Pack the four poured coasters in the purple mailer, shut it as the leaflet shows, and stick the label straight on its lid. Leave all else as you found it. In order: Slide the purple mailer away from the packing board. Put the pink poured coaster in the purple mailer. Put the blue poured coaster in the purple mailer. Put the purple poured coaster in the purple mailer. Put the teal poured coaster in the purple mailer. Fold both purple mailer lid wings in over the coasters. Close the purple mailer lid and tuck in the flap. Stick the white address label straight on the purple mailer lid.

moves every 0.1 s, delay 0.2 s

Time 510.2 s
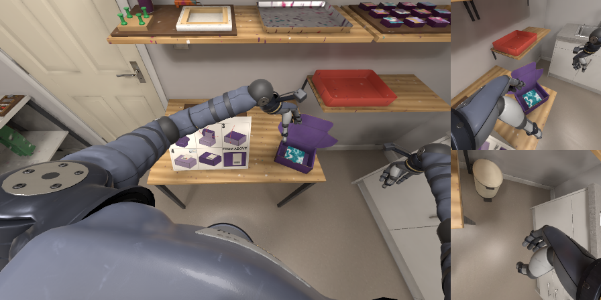C558 R671663309485588455565543563037t515521624i521573626m504573625r488574622l473575610e620589252 L560615344537585463435495424096t515512623i521394624m504394625r487393621l472395602e454600333 E522558

R503503501 B552497436
L502502502500501500500 B551497438
B546498444
B536498455
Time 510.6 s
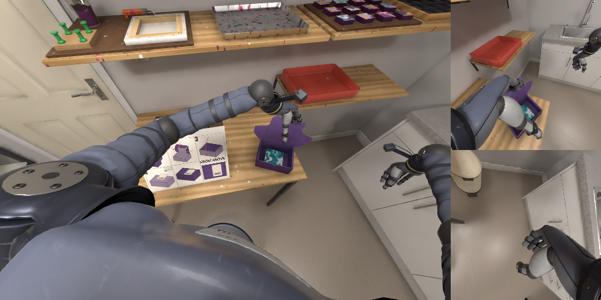C558 R670664308485588455565543563037t515521624i521573626m504573625r488574622l473575610e619589251 L560616343537585462435494424096t515512623i521394624m504394625r487393621l472395602e453600333 E522558

R498498498 B524499469
B511500487
R496497500 L495497498500499500500
hold
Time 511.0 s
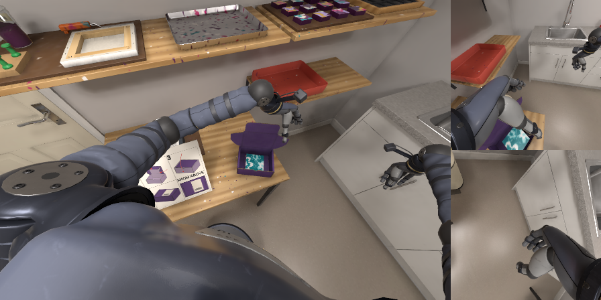C558 R670665308484588455565544563037t515521624i521573626m504573625r488574622l473575610e616589252 L559616343536585462435494425096t515512623i521394624m504394625r487393621l472395602e449600329 E522558

hold
hold
hold
L502501500
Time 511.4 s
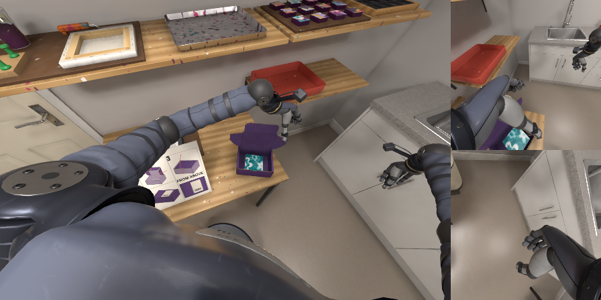C558 R671663309485588455565543563037t515521624i521573626m504573625r488574622l473575610e618589253 L560615344537585462435494424096t515512623i521394624m504394625r487393621l472395602e451600331 E522558

L500500499
hold
hold
R489495506500499501500 L495501505499498502500t500497501i500503501m500503500r500504500l500503502
